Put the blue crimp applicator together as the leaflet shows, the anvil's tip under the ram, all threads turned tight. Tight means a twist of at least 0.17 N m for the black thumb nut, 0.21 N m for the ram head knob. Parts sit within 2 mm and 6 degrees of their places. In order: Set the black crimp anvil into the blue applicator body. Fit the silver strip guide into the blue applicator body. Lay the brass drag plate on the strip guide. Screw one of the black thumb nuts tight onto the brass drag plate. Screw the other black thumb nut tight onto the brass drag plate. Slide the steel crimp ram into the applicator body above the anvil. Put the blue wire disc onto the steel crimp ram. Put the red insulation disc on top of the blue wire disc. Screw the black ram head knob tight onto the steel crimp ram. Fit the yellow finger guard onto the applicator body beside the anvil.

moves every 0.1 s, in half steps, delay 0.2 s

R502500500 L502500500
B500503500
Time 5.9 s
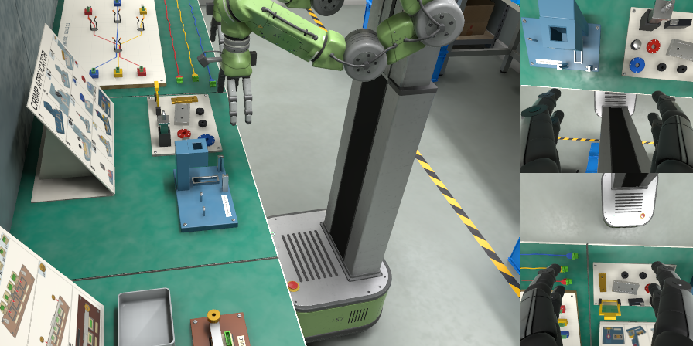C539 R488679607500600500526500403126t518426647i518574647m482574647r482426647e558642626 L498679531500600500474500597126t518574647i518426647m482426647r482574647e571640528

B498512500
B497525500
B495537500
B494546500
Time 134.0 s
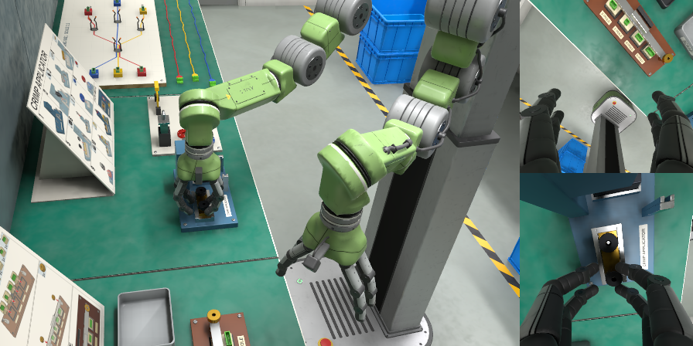C539 R481713473500600500600500507026t519482646i518524647m482520647r482480646e535647529 L540677389500600500418500557126t518574647i518426647m482426647r482574647e582636450

R530496469498498502500i500488497
R547498497i500493498
R541500528500498500500i500499500
R521498547500496500500
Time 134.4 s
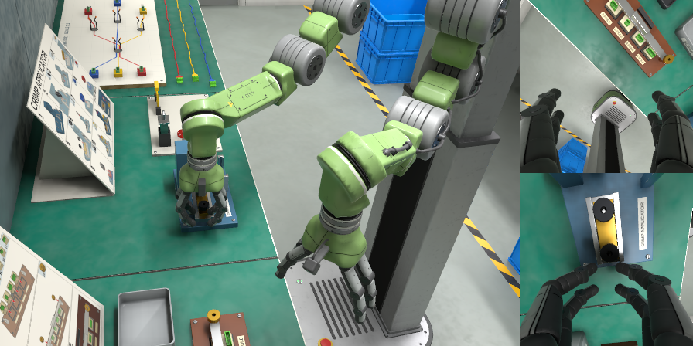C539 R485713464500600500600500509024t519480647i518520646m482520647r482480646e534643523 L540677389501600500418500557126t518574647i518426647m482426647r482574647e582636450

R502500555
R489506557502500498500t501507498
R473504535500500498500t501513497
R458498508500498500500t500510497
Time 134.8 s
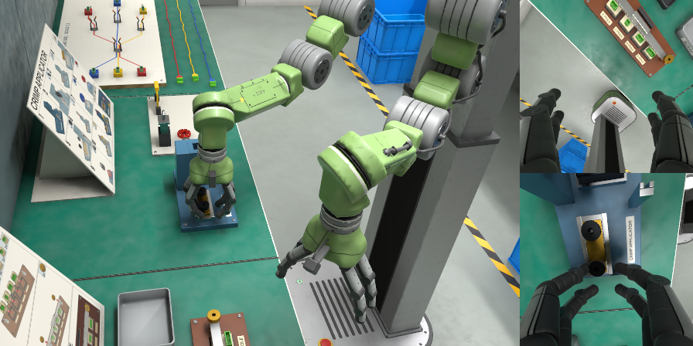C539 R487713472499600500599501511033t518471649i518520647m482520647r482480646e539649530 L540677389500600500418500557126t518574647i518426647m482426647r482574647e582636450

R464496477500498500500t500502500
R486500459t500498501
R504498450500498500500t500497501
R514494450
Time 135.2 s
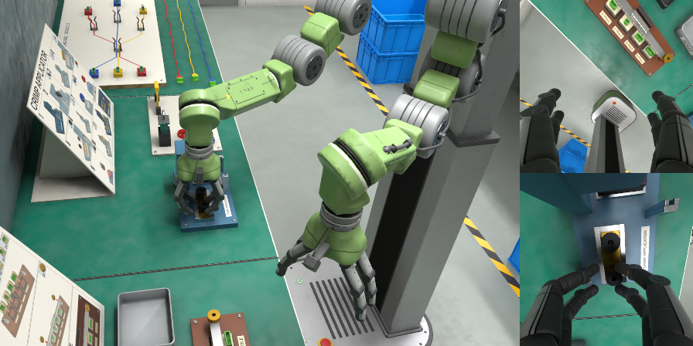C539 R481713473500600500599500512026t518482646i518524647m482520647r482480646e535647529 L540677389500600500418500557126t518574647i518426647m482426647r482574647e582636450

R532496472500498502500i500488497
R549500501
R539500530498496500500i500498500
R519498549498496500500i500501501
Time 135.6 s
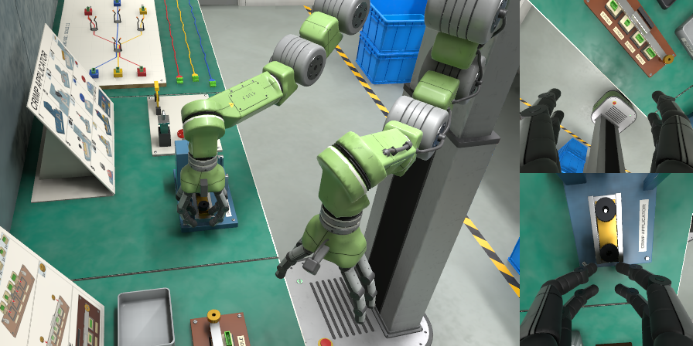C539 R485713464500600501599500514024t518480647i518520646m482520647r482480646e534643523 L540677389501600501418500557126t518574647i518426647m482426647r482574647e582636450

R498498555
R491504557502500498500i500501500
R497504538t502512497
R501500516t501510498
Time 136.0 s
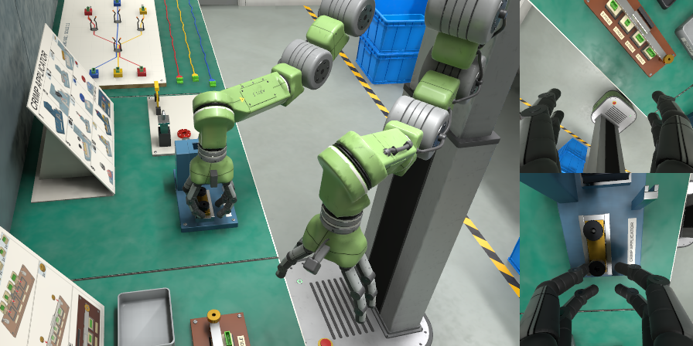C539 R487712472499600499599501516033t518471648i518520647m482520647r482480646e539649530 L540677389500600500418500557126t518574647i518426647m482426647r482574647e582636450

Rt500503499
Rt500499500
R495500503
R474498499500500500500t500498501
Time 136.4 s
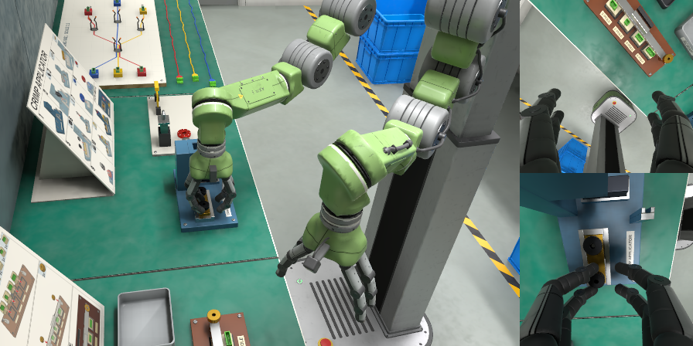C539 R487713476500600500599500516022t519482646i518520646m482520647r482479647e540650533 L541677389500600500418500557126t518574647i518426647m482426647r482574647e582636450

R456498494500498500500r500501500
R466496475
R490498459500498500500
R508498451500496502500
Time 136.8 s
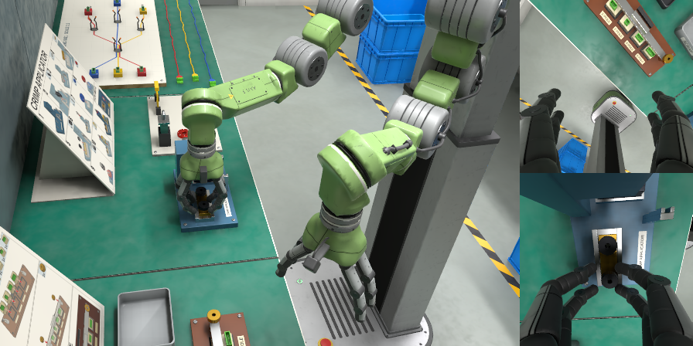C539 R481713474500600500599500517025t519479647i518520646m482520647r482480646e536648531 L540677389500600500418500557126t518574647i518426647m482426647r482574647e582636450

R518494448i500492499
R534496472498498502500i500487498
R549498501
R539500532498498500500i500498499
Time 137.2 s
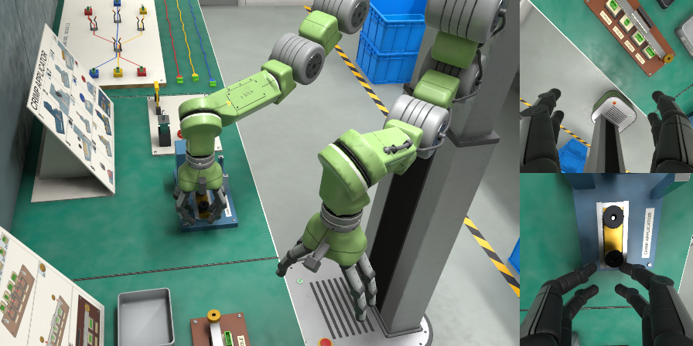C539 R483713465500600500598500519028t519479647i518523647m482520647r482480646e533643524 L541677389500600500418500557126t518574647i518426647m482426647r482574647e582636450

R515498548i500501500
R496498554500496500500
R485504556t501506498
R469504533t501512497
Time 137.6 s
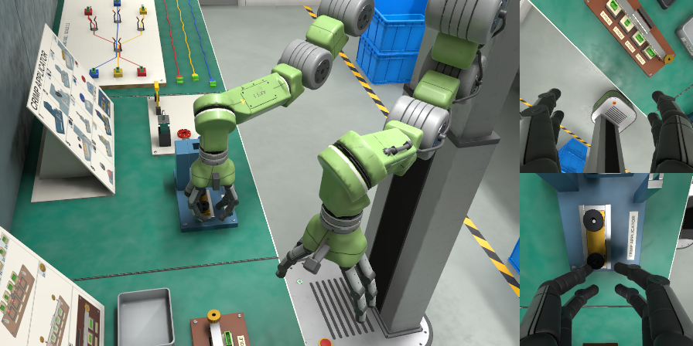C539 R488712469499600499598501521032t517471649i518519646m482520647r482480646e539648529 L541677389500600500418500557126t518574647i518426647m482426647r482574647e582636450

R457500502500500500500t501510497
R468496474500498500500t500502500
R490498457t500499501
R509498451500498500500t500497501
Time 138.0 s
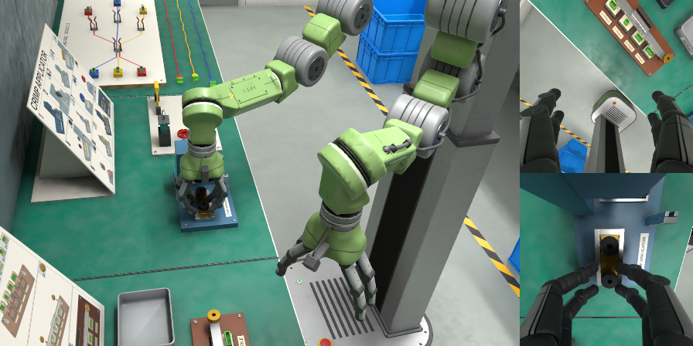C539 R482713474500600499598500522022t519482646i518520647m482520647r482480646e536648531 L540677390500600500418500557126t518574647i518426647m482426647r482574647e582636450

R520496451498496502500
R535496476t500499500i500488497
R548498505500498502500i500492498
R536498533500498502500i500498500
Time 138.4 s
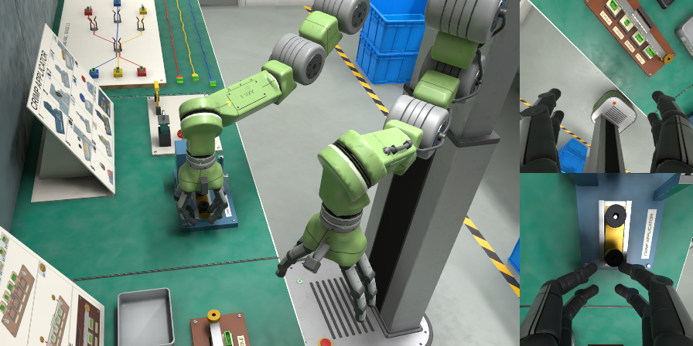C539 R484713465500600500597500524027t519480647i518523647m482520647r482480646e533643524 L540677389500600500418500557126t518574647i518426647m482426647r482574647e582636450

R513498547i500501501
R492500553500498498500e504508531
R482506553502498498500t501507498i500501500
R468504530t502512497
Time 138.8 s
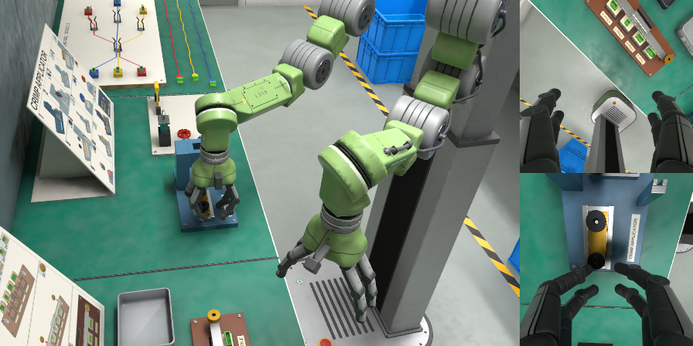C539 R489712470498600499596502526033t517471649i518520647m482520647r482480646e539649529 L541677389500600500418500557126t518574647i518426647m482426647r482574647e582636450

R457500500500498500500t501509498
R469496472t500501500
R492498458500498500500
R513498452500498500500t500498501
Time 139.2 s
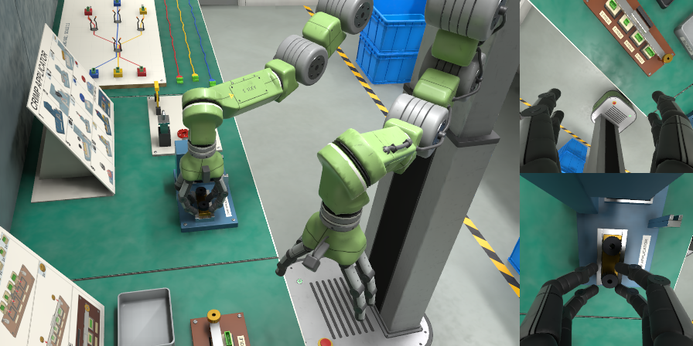C539 R481713474499600499596501528022t519482646i518520647m482520647r482480646e536647531 L540677390500600500418500557126t518574647i518426647m482426647r482574647e582636450

R524494452
R537496477500498502500t500499500i500487497
R549498508i500491498
R534500535498498500500i500498500
